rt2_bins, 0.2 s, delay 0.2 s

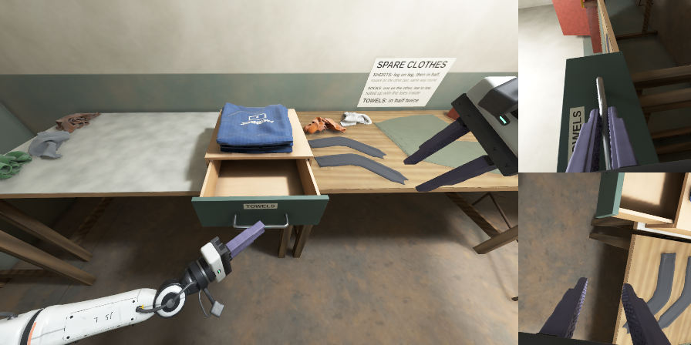R 409 -327 1100, 34 1 -94, 94 2 34, 50. L 414 -1 870, 66 -75 -4, -3 2 -100, 12. Base. Head 0 43. Camera 154 0 1341, 73 0 -68, 0 -100 0

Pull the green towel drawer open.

0 128 128 128 128 128 128 155 116 128 128 128 128 128 254 128 128 128 128 128
